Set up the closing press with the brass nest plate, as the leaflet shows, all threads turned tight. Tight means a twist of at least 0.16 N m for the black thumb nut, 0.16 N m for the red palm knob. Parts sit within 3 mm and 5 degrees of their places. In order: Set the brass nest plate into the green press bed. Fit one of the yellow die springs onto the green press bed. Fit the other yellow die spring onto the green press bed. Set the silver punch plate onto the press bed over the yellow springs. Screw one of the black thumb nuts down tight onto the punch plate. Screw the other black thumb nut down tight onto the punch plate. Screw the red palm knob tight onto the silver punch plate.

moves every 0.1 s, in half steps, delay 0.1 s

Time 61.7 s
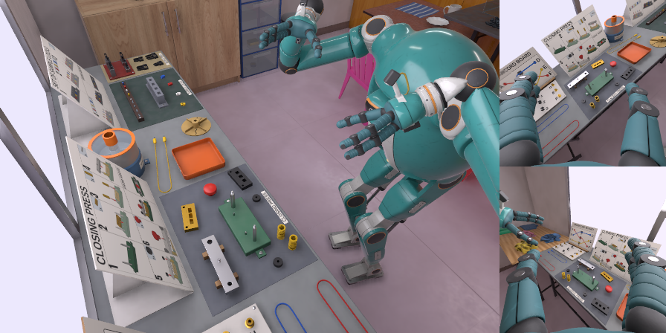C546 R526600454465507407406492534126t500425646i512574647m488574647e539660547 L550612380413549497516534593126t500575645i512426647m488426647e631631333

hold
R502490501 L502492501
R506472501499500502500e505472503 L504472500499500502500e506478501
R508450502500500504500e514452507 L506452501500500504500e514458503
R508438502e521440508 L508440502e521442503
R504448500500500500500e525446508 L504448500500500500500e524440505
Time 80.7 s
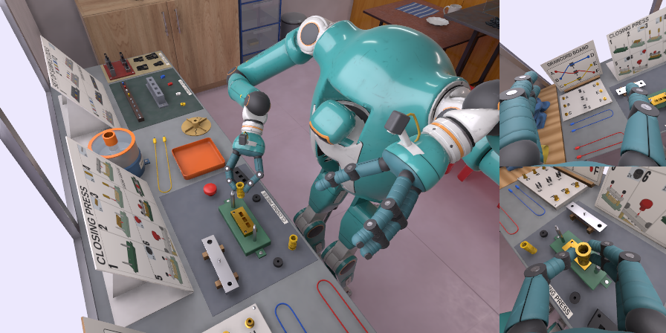C546 R491672399479562425404500527014t500484645i512515647m488517647e490658514 L534595321419549469484534593126t500575645i512426647m488426647e635608309

R482498511
R494498503
hold
hold
R500508500496500503500
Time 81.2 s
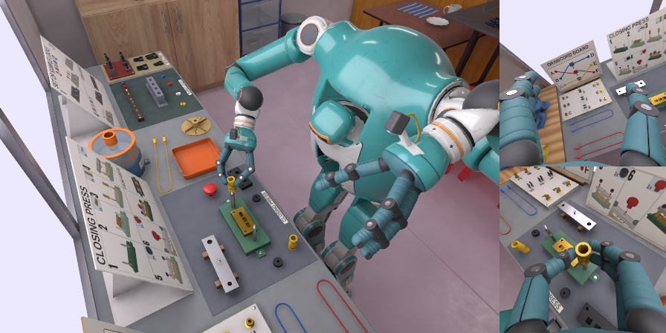C546 R487672402477563426405500530014t500484645i512515647m488517647e489656517 L534595321419549469484534593126t500575645i512426647m488426647e635609309

R499516502493500505500
R501526503
R501532503496500503500
R500546500
R500556500
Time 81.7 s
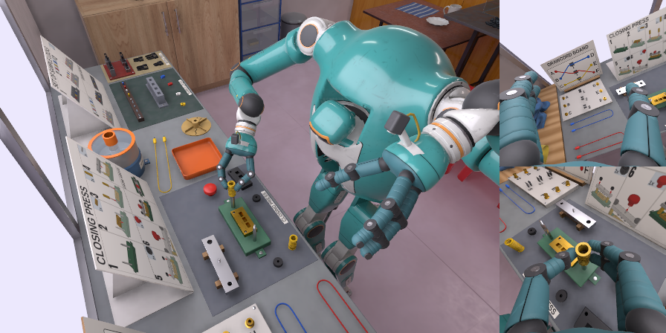C546 R486678403476560424405499530014t500484645i512515647m488517647e493659520 L534595321419549469484534593126t500575645i512426647m488426647e635609309

R500558500e523520508
R500554500e519516506
R500538500e514512503
R500520500
R500508500
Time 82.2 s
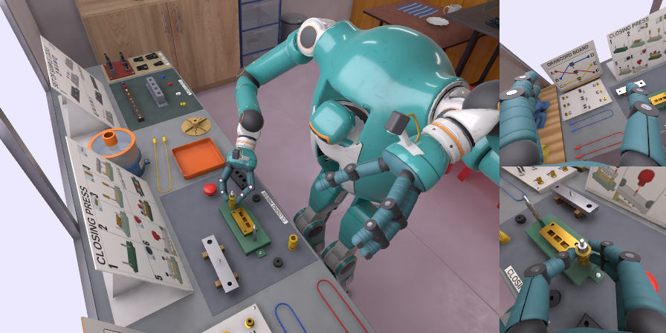C546 R487691403476560423404499530014t500484645i512515647m488517647e499665522 L534595321419549469484534593126t500575645i512426647m488426647e635609309

hold
hold
R500498500t500510496i500491497m500491497
Rt500504499i500497499m500497499
R498496499t500499500i500501500m500501500
R499494502t500498500i500502500m500502500
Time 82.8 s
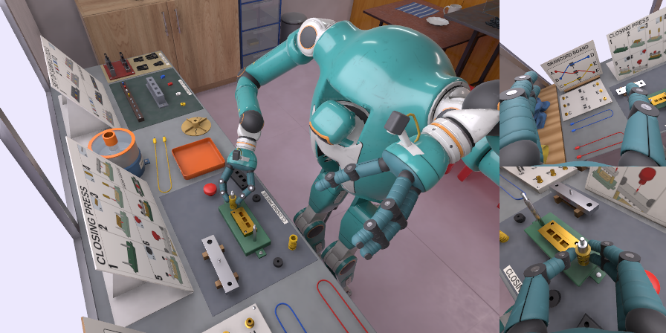C546 R487691403476560424404499530016t500483646i512515647m488517647e500665522 L534595321419549469484534593126t500575645i512426647m488426647e635609309

R502490505t500497500i500503500m500503500
R504486509t500496500i500504500m500504500
R506470515t500493500i500507500m500506500
R506454517500498500500t500497500i500503500m500502500
R511442513500494500500t500494500i500507500m500505500
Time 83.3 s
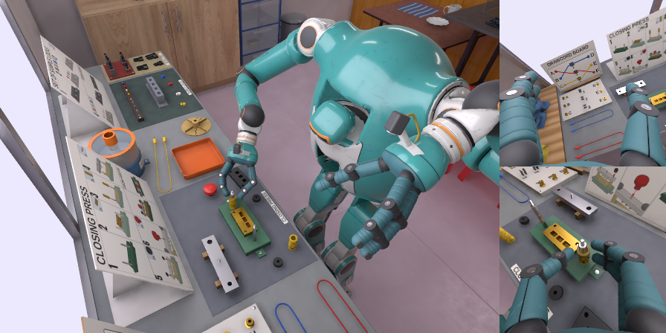C546 R487686405476560423404499530027t500477646i512521647m488522647e499663524 L534595321419549469484534593126t500575645i512426647m488426647e635609309

R517436503498492499500e472466500
R529444484497490501500e474480481
R546458464496490500500i500502499e481504457
R562480447496488500500e491528435
R574496438496488500500e502542423
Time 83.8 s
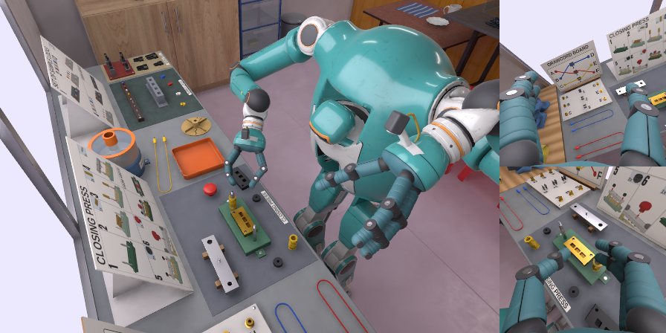C546 R496672401482558420402499522036t500473646i512526647m488526647e493658521 L534595321419549469484534593126t500575645i512426647m488426647e635608309

R577510436496488500500
R575518436496490500500
R574530438496490500500
R570538441496488500500e531540441
R564538447497488501500e529530452
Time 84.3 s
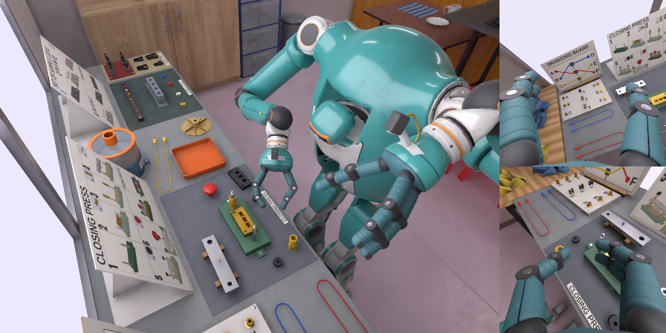C546 R516677384491555417401500511037t500473646i512527646m488526647e498671501 L534595321419549468484534593126t500575645i512426647m488426647e635608309

R555534455497492501500e530524459
R539524467497494501500e523518472
R525518480498496499500e513512485
R512508491e507506492
Re501500498
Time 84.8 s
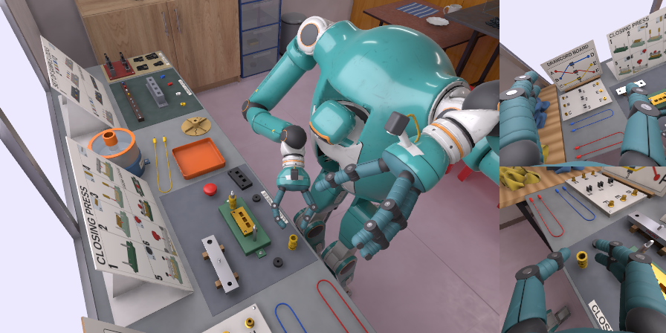C546 R528684375496553415400500505037t500473646i512527646m488526647e504677491 L534595321419549469484534593126t500575645i512426647m488426647e635609309

hold
hold
R499508497t500503499i500497500m500497499
R498518495t500505499i500498500
R500530491500498500500t500502500i500497501m500498500
R501538489t500504499i500498500m500497500
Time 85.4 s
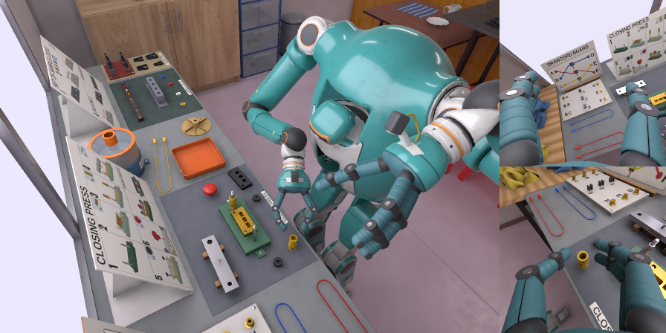C546 R528686374496553415400500505033t500475645i512525646m488525646e505678491 L534595321419549469484534593126t500575645i512426647m488426647e635609309

R500540491t500499500i500499500m500499500
R501538494t500504500i500496500m500496500
R500530496t500504500i500495500m500495500
R499518497i500495500
Rt500504500i500495500m500495500
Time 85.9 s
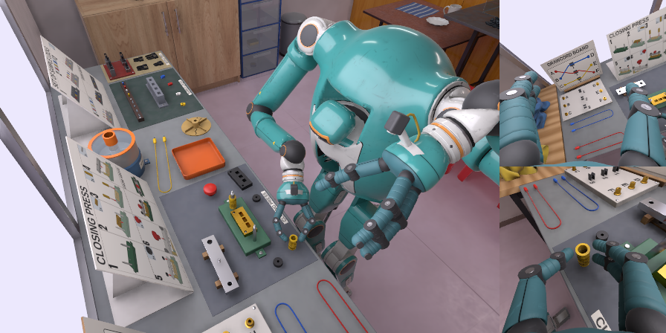C546 R528696372496553415400500504025t500479645i512521647m488521646e509680492 L534595321419549469484534593126t500575645i512426647m488426647e635609309

R500502500t500504500i500495500m500495500
Rt500504500i500495500m500495500
Rt500499500i500495500m500498500
Rt500503499i500497499m500498499
Rt500509496i500494497m500494497
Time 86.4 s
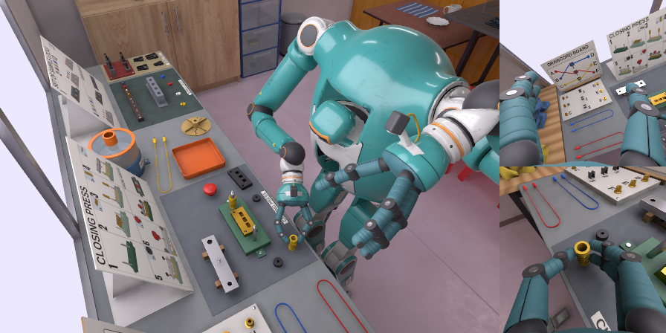C546 R528697372496553415400500504017t500482646i512516647m488516647e509680492 L534595321419549469484534593126t500575645i512426647m488426647e635609309

Rt500515494i500491496m500491496
Rt500515494
Rm500491497
R498492499t500513495i500490496
R493480501501498498500
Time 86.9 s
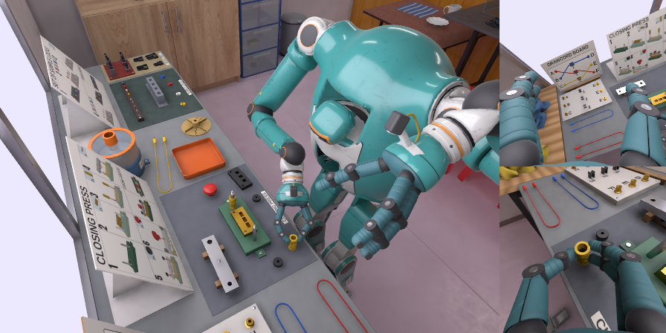C546 R528697372496553415400500504015t500483645i512515646m488515646e509680492 L534595321419549469484534593126t500575645i512426647m488426647e635609309

R483460502503496499500e460472489
R471446502504494500500e443458487
R455434502506492501500e430442486
R442430504509490500500
R433432506511488501500
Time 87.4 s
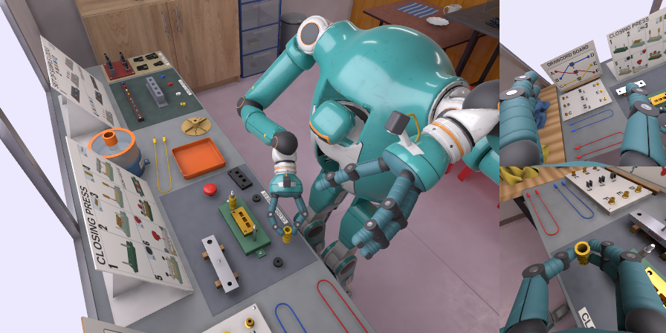C546 R522685372500555417400500500015t500483645i512515646m488515646e498672490 L534595321419549469484534593126t500575645i512426647m488426647e635609309

R428444505511488501500
R434460504507490499500
R445476504505492498500
R462490502
R478498502503498499500
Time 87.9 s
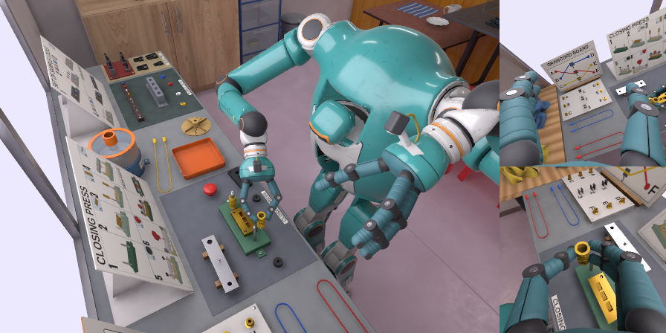C546 R505672373507562422400500491015t500483645i512515646m488515646e482653490 L534595321419549469484534593126t500575645i512426647m488426647e635609309

hold
hold
hold
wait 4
R502506501495500502500
R501514503487500502500
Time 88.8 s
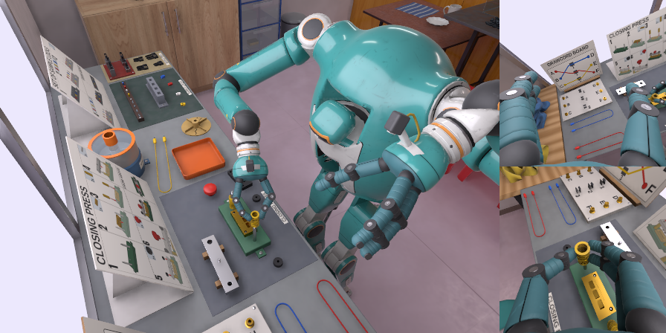C546 R502672374508563422401501490015t500483645i512515646m488515646e481651491 L534595321419549469484534593126t500575645i512426647m488426647e635609309

R498524503490500501500
R499532502
R500546500
R501556498e514520508
R500558500e514520508
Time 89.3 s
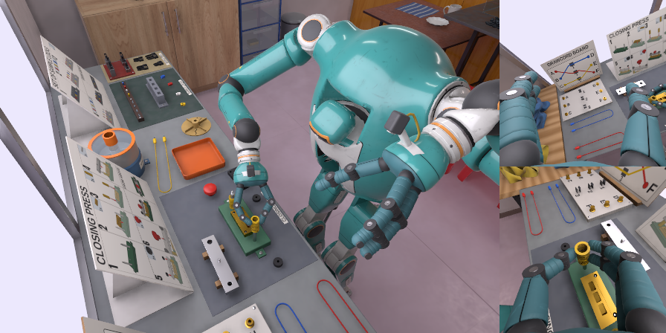C546 R502679374508558419401499490015t500483645i512515646m488515646e485657495 L534595321419549469484534593126t500575645i512426647m488426647e635609309

R500554500e515520506
R500538500
R500520500
hold
hold
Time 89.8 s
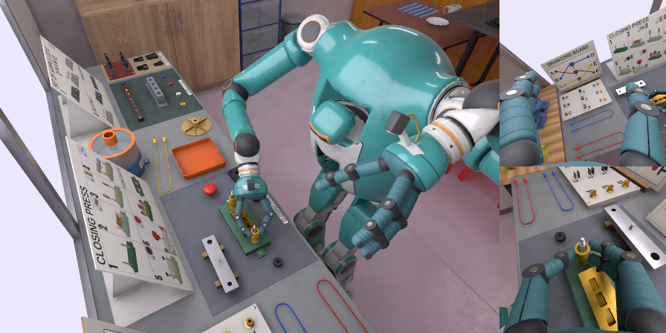C546 R502691374508558419401499490015t500483645i512515646m488515646e488661496 L534595321419549469484534593126t500575645i512426647m488426647e635609309

hold
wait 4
R500498500t500506498i500495499m500495499 L495508504499502497500t500492500i500509500m500509500
Rt500501500i500499500m500499500 L489518508498504492500t500488500i500512500m500512500
R498496499t500498500i500501500m500501500 L479532513496506486500t500489500i500511500m500511500
R498494499t500497500i500503500m500503500 L471548518495510481500t500491499i500511499m500511499e492456502
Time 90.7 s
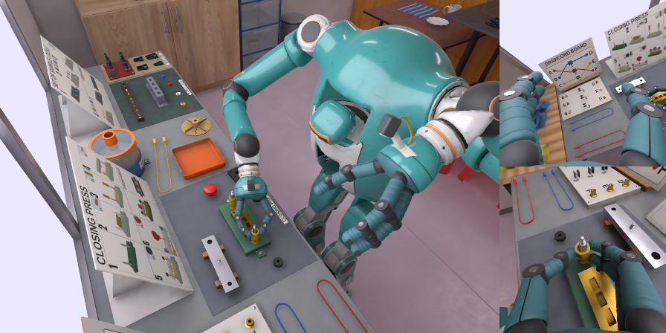C546 R502691374508558419401499490017t500482645i512516647m488516647e488661496 L532598322420552470488535593113t500566646i512436647m488436647e635607309

R500492504t500497499i500504499m500504499 L465560522492512477500t500493500i500511500m500511500e463478493
R499488511t500494500i500507500m500507500 L460566526490514474500t500494500i500511500m500511500e430508481
R493480521500502500500t500495500 L457568528491516472500t500494500i500512500m500512500
R487472532500504500500m500505500 L455572527492516470500t500493500i500512500m500512500
R476466546500508500500t500492500i500508500m500509500 L457570528492518473500t500493500i500512500m500512500
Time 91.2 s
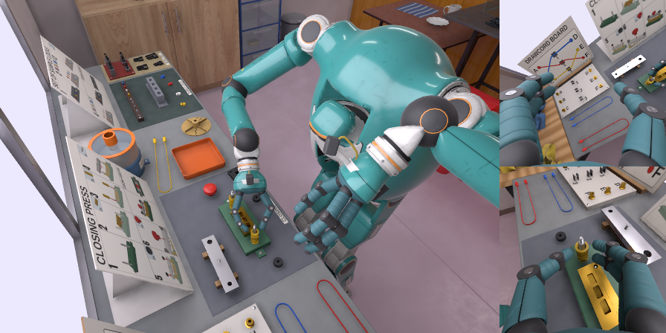C546 R501687377507558419400499491029t500476645i512523647m488522646e487660498 L522615328431567474508543590087t500556646i512452647m488452647e623604306

R463466557500512500500 L458570529494518474500t500492500i500512500m500512500
R452468565500516500500i500506500e497470567 L459570528495518472500t500491500i500505500m500505500
R445472570501520498500e499466571 L458570527495518472500t500491500i500505500m500505500
R439474571501522498500e504464571 L458570527494518474500t500491500i500503500m500503500
R439476571503522499500 L458570527496520475500t500491500
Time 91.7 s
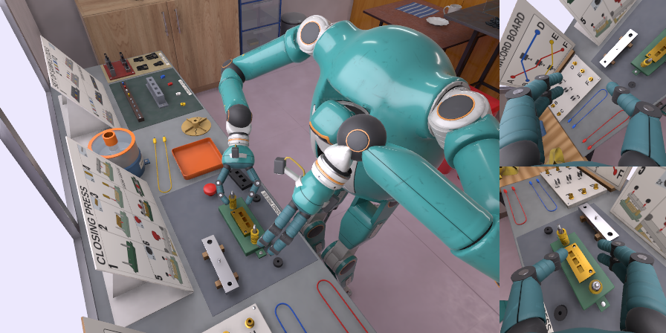C546 R489679394495558419400500505044t500469645i512530647m488530646e486653514 L510635336446582480534542584063t500544646i512463647m488463647e600613306

R439474571500522500500 L458568527498520476500t500497500i500504500m500504500
R440476570500522500500 L458570527498520476500t500489498i500510498m500510498
R440476570500520500500 L458570527499522474500t500497500i500502500m500502500
R438476569500520500500 L457570528500522475500t500499500i500498500m500498500
R440476570500522500500e519450556 L457570528501522478500
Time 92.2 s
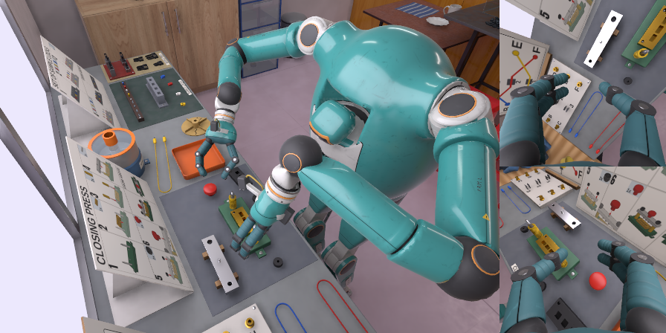C546 R471672413480559422403500525044t500469645i512530647m488530646e489643532 L499654343465593487559533574046t500533645i512470646m488470646e582620311

R442476566497522501500e521448553 L458570527501522478500
R448478560497518501500e521454544 L458570527502522476500
R454482552500516500500e519462536 L458570527504522477500
R468488537500512500500e512472523 L456570526505524480500
R480492523499508502500 L457568524505524480500
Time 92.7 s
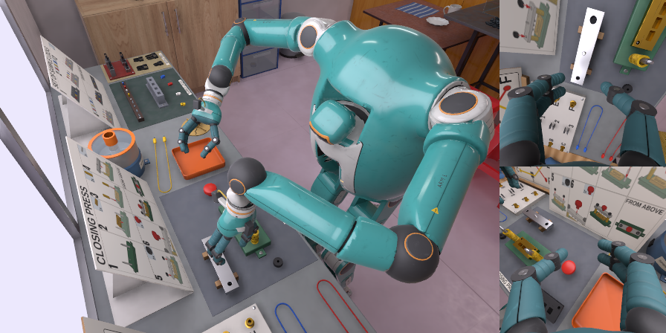C546 R457666429466558426409500541044t500469645i512530647m488530646e495630545 L488673350484599495578516560053t500536646i512466646m488466646e566626320

R490496510 L461564524505520480500
L467554523503518483500
R500500500 L475540516501514489500
L483524509501508494500
L494510503
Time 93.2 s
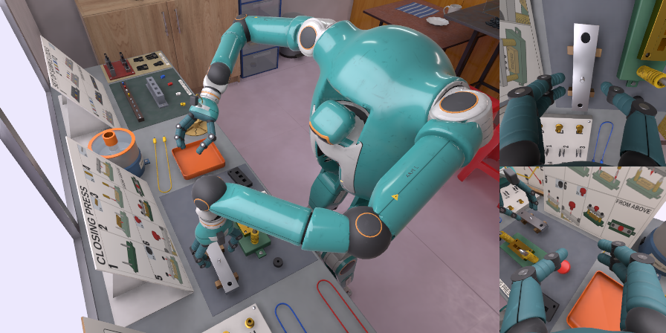C546 R455665431464557426410500544044t500469645i512530647m488530646e496628547 L479688356499600500589501546053t500536646i512466646m488466646e552630333

hold
L501500498500500500500
hold
hold
L503508499t500497500i500502500m500502500
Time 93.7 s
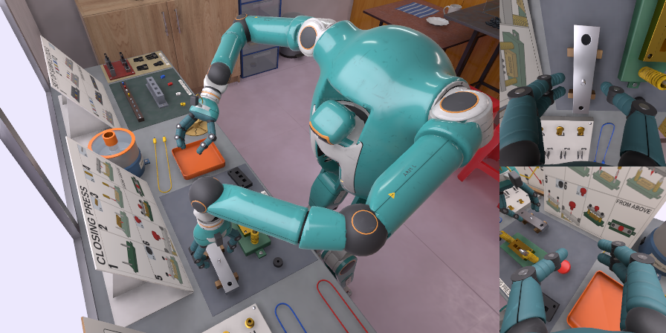C546 R455665431464557426410499544044t500469645i512530647m488530646e496628547 L479688356500600500589500546053t500536646i512466646m488466646e551630335

L504516497t500495500i500504500m500504500
L502528497t500497500i500502500m500502500
L502534497t500494499i500504500m500504500
L501528498t500497500
L500518500t500495500i500505500m500505500
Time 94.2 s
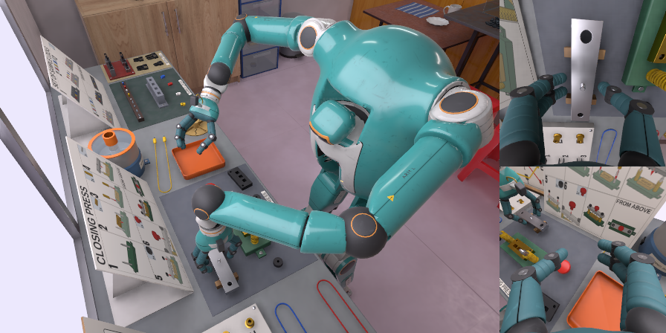C546 R455665431464557426410500544044t500469645i512530647m488530646e496628547 L480695355500600500589500546044t500531645i512469646m488469646e551633335

L500510500t500496500i500505500m500505500
Lt500495500i500505500m500505500
L500500500t500495500i500505500m500505500
Lt500495500i500505500m500505500
Lt500496499i500503499m500503499
Lt500487495i500510497m500510497
Lt500477491i500517494m500517494
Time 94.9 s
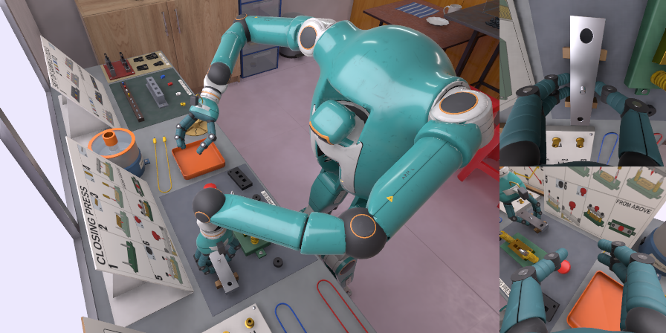C546 R455665431464557426410499544044t500469645i512530647m488530646e496628547 L480696355500600500589500546031t500524645i512476646m488476646e551634335

Lt500475489i500519493m500520493
L500498500t500475489i500520493m500520493
L501490503
L502478505
L506462515502498501500
L511450525
L519436540e500486496
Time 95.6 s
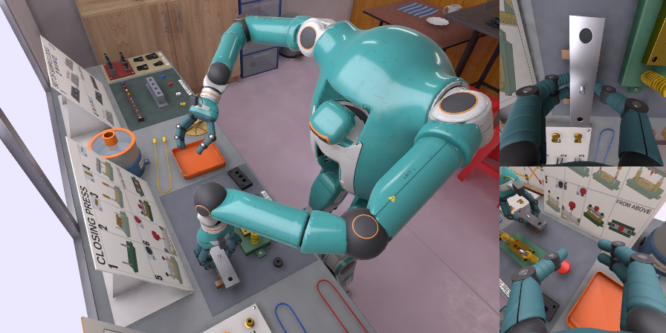C546 R455665431464557426410499544044t500469645i512530647m488530646e496628547 L481692358500600500588500547030t500523645i512476646m488476646e552633334

L524432555e497486498
L530438565500498500500
L534452570
L534462574501498498500
L533474576501498498500e485482510
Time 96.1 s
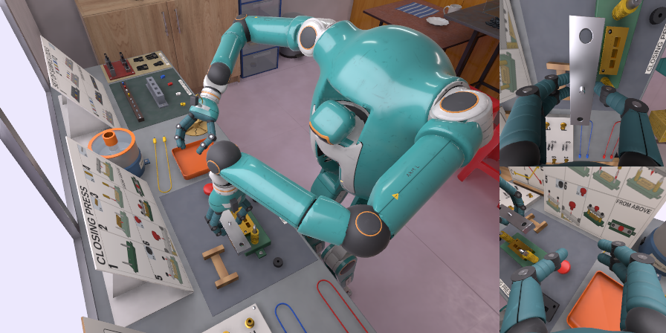C546 R455665431464557426410500544044t500469645i512530647m488530646e496628547 L488677374499600500588501548030t500523645i512476646m488476646e551629334

L530486565e486482508
L524494550500498500500e491494509
L516502532e495504509
L507502516e497502505
L503500506
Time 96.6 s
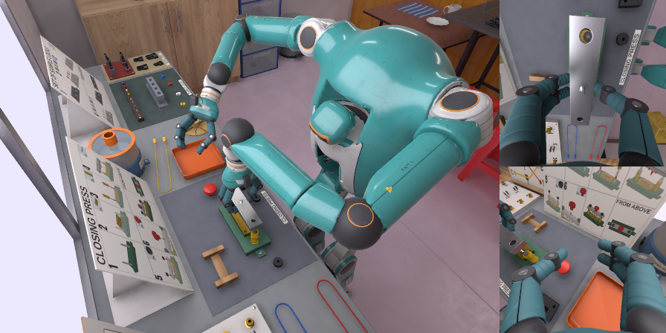C546 R455665431464557426410499544044t500469645i512530647m488530646e496628547 L494675387500600500587500549030t500523645i512476646m488476646e548627336

hold
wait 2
L500498500
L502502501498500499500
L504504500497500501500
L504506500497500501500
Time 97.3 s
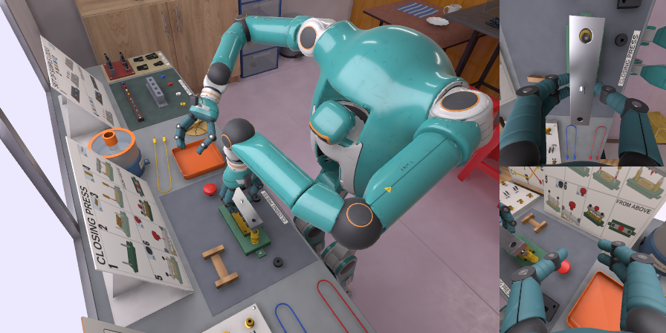C546 R455665431464557426410499544044t500469645i512530647m488530646e496628547 L495676388500600500587500549030t500523645i512476646m488476646e548628337

L502508501
L499508502
L500506500
L500506500
L500508500
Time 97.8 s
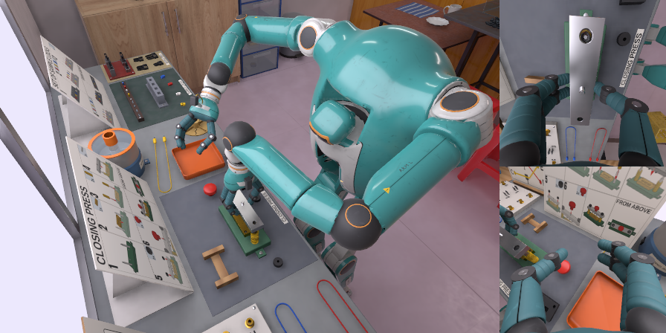C546 R455665431464557426410500544044t500469645i512530647m488530646e496628547 L495679388500600499587501549030t500523645i512476646m488476646e548629337

L502508501
L502508501
L500508500
L500510500
L502508501
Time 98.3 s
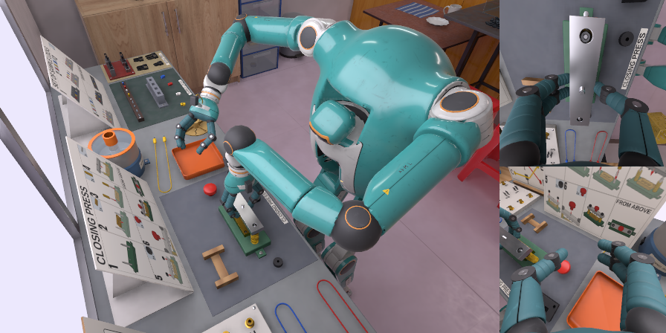C546 R455665431464557426410499544044t500469645i512530647m488530646e496628547 L495682388500600499587501549030t500523645i512476646m488476646e549630337

L502506501
L500506500
L500504500
hold
hold
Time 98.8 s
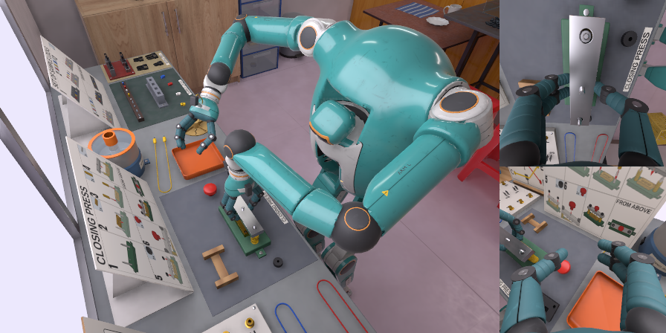C546 R455665431464557426410499544044t500469645i512530647m488530646e496628547 L495685388500600499587501549030t500523645i512476646m488476646e549632337

R501500498502498501500i500499500m500499500 L502502501t500488496i500510497m500511497
R504502497504494505500t500505499i500495499m500496499 L502500501t500501500i500501500m500501500
R512504495514486512500t500501500i500499500m500499500 Lt500502500i500499500m500499500
R523506492524476523500t500506499i500495499m500495499 L500498500t500503500i500498500m500498500
R532508488534462533500t500501501i500499501m500498501 L501490498t500503500i500497500m500497500
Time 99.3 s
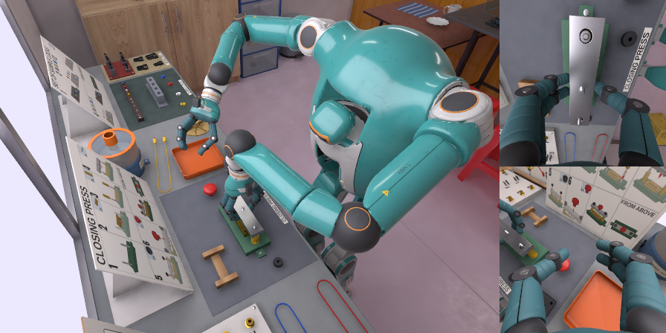C546 R457666431466560428407491536040t500471645i512528646m488528646e495627546 L495685388500600499587501549034t500525645i512474646m488474647e549632337

R539512483542452540500t500503500i500497500m500498500 L502482497501500503500t500500499i500500499m500500499
R543514481544446543500t500499501i500501501m500501501 L504474484505494507500t500504500i500497500m500497500
R546514480545442542500m500500501 L511468467509486512500i500497500
R546514480545438539500i500501500 L519468442515474522500t500504501
R544514479543434538500 L525468422521466532500
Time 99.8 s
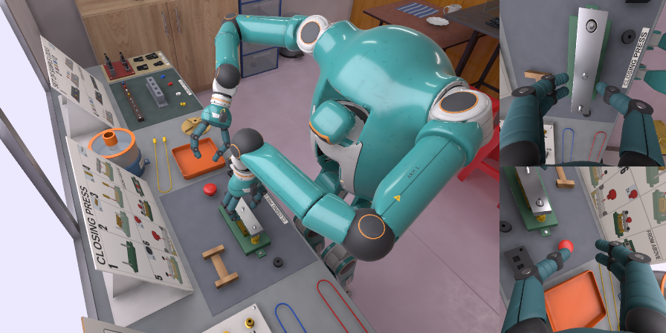C546 R468669426472575440414452481037t500472645i512527647m488527647e487623538 L496678383492600503583504555041t500529645i512471646m488471646e553630332

R546514480542432535500 L533472408527460538500m500499500
R546512480541430532500m500500499 L534474402528456541500t500501500e656520422
R545514482541428530500 L534478400529456542500e667518440
R543516481539428529500 L534478400529456542500e670510458
R543518481537426523500 L534478400529454542500
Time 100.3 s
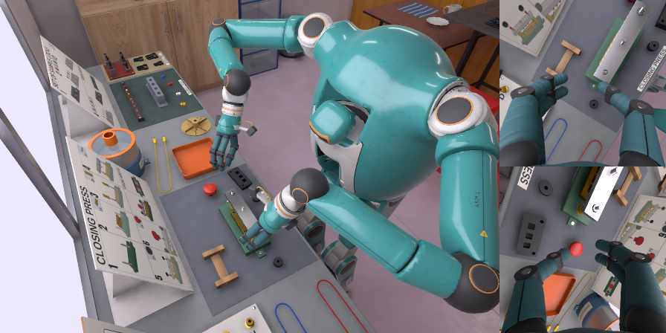C546 R481674421481588456464452420037t500472645i512527647m488526646e477621522 L504671358453587516552512584044t500531645i512470646m488470647e590634311

R541518480535424520500 L532478403528456541500
R540522481534422517500 L530480414524460539500
R539526483532420516500 L526484425523466533500
R535530483531418510500 L519488446516474525500
R533534482528418507500 L511494465510484515500
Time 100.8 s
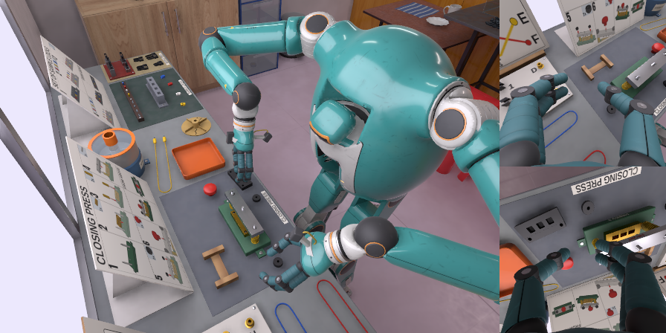C546 R492680417489596476537481409037t500472645i512527647m488527646e471620503 L512665335422562511516502599044t500531645i512470646m488470647e628632310

R532536484528418504500 L504498484505492507500
R534536485525418500500e497496432
R531530485522426498500 L500500500
R525526489517436498500
R517518491513454498500
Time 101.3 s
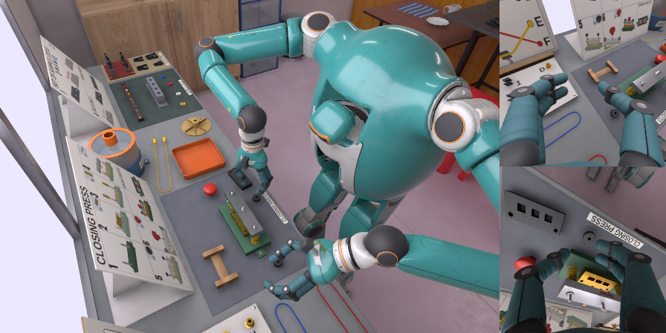C546 R501689413498600495589499454037t500472645i512527647m488527646e470620484 L513664332419557508510500599044t500531645i512470646m488470647e633632311

R510512494508470498500
R506506497
R503502499500496500500
hold
hold
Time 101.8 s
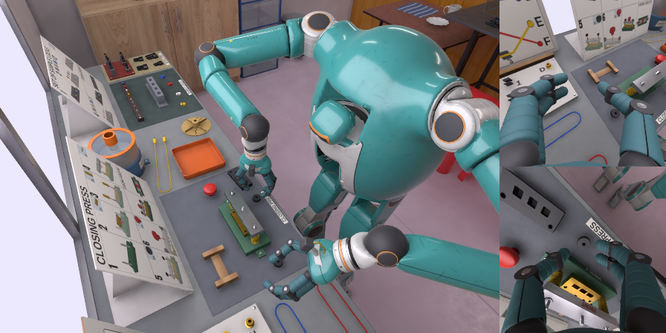C546 R503692412500600500596500472037t500472645i512527647m488527646e471621478 L513664332419558508510500599044t500531645i512470646m488470647e633632311

R500508500t500501500i500499500
R500518500t500506499i500495499m500496500
R502528501t500501500i500499500m500499500
R502534501t500506498i500495499m500495499
R500530500499500497500t500500501i500500501m500499500
R498518499t500504500i500497500m500498500
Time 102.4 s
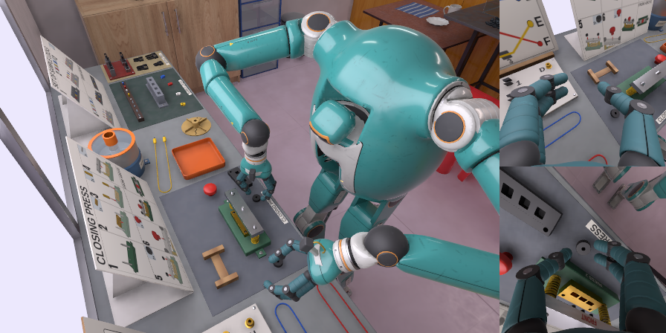C546 R503697412500600500596500472032t500475645i512524646m488524646e472624478 L513664332419558508510500599044t500531645i512470646m488470647e633632311

R500508500500500500500t500498501i500501500m500501501
hold
Ri500501500
R500500500
hold
R500504500
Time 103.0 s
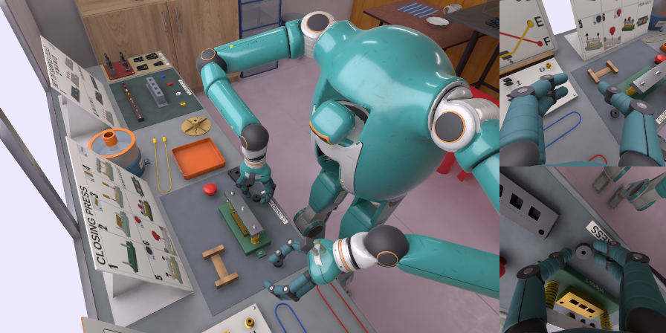C546 R503700412500600500596500472031t500475645i512524646m488524647e472626479 L513664332419558508510500599044t500531645i512470646m488470647e633632311

R500506500
R500508500
R500506500
R500500500
hold
hold
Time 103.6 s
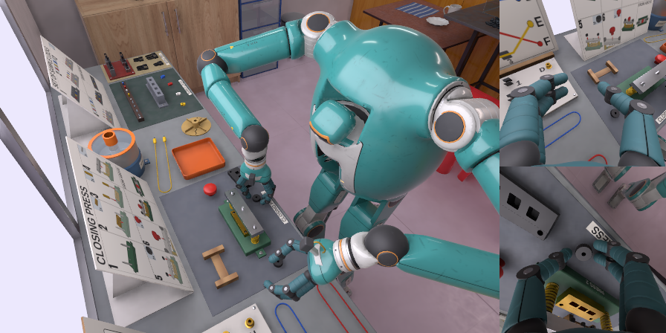C546 R503701412500600500596500472032t500475645i512524646m488524647e472626478 L513664332419558508510500599044t500531645i512470646m488470647e633632311

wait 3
Rt500501500i500499500m500498500
Rt500505500i500495500m500495500
Rm500495500
Rt500505500i500495500m500495500
Rt500505500i500495500m500495500
Rt500505500i500495500m500495500
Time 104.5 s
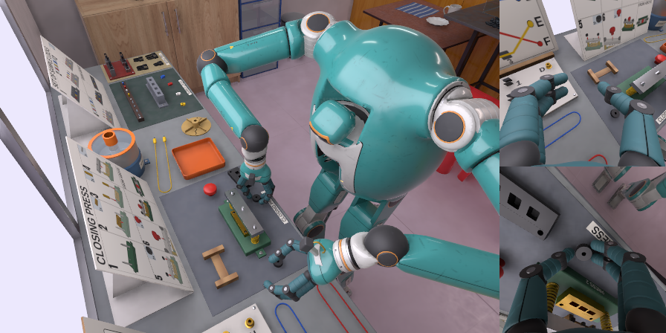C546 R503701412500600500596500472023t500479645i512519646m488520647e472626479 L513664332419558508510500599044t500531645i512470646m488470647e633632311

Rt500505500i500495500m500495500
Rt500502499i500499499m500498499
Rt500507497i500496498m500495498
Rt500512495i500493497m500492497
Rt500514495i500491497m500490497
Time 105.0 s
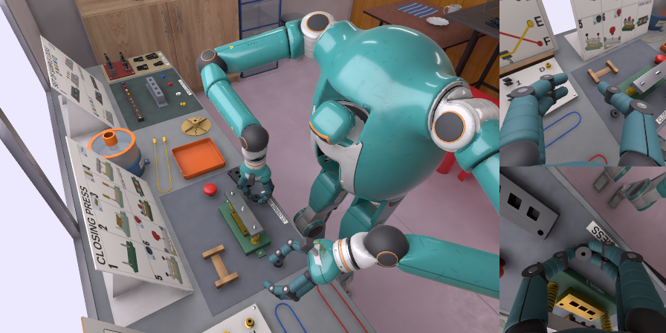C546 R503701412500600500596500472018t500482645i512516646m488517647e472626478 L513664332419558508510500599044t500531645i512470646m488470647e633632311

Rt500513495i500491497m500490496
Ri500490497
Rm500489496
hold
hold
